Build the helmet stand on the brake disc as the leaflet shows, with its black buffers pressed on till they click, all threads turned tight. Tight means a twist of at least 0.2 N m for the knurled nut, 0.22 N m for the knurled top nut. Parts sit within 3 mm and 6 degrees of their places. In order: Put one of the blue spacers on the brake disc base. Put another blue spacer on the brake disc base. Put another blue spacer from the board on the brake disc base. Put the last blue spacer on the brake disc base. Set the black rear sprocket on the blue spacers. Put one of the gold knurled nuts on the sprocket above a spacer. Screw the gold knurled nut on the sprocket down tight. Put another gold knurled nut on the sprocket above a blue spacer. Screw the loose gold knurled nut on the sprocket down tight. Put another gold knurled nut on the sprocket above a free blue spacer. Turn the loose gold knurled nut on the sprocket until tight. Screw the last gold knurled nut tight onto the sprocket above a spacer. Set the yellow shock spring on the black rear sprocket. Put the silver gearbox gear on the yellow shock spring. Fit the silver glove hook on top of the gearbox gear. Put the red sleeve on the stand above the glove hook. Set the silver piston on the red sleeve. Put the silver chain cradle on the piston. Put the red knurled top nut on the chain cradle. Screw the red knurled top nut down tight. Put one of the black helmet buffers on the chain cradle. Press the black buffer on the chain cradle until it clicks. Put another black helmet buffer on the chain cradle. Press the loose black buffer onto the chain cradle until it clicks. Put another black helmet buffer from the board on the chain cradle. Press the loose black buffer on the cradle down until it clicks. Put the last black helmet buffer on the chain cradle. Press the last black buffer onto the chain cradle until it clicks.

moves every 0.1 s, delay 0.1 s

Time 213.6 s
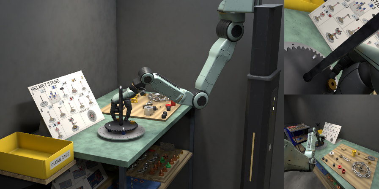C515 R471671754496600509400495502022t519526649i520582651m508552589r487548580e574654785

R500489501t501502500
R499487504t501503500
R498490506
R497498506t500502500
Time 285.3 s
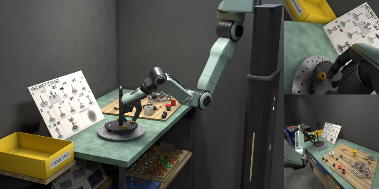C515 R486663730493598521400493501013t514534647i527578649m508553578r487550570e577652770

R522500548502497500500i496502501m500500507r500499506
R516500551501498500500t502499501i497501500m500500505r500499504
R512500553501498500500m500500503r500500502
R509500553501498500500t501500500r500500502
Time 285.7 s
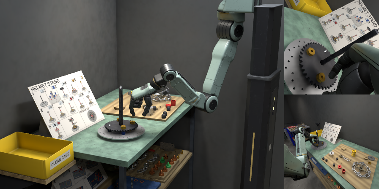C515 R496662749491597522400491497019t518530648i521582650m508552587r487548578e587659782

R507500553
R506500553501499500500
R506500553500499500500
R506500553500499500500
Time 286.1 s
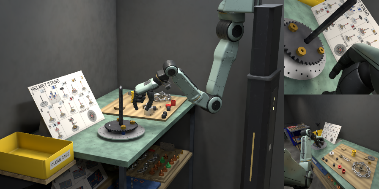C515 R500662772490597522401491494019t519530648i520583650m508552589r487548580e595663794

R505499553500499500500
R505499553
R505499553499500499500
R505498553
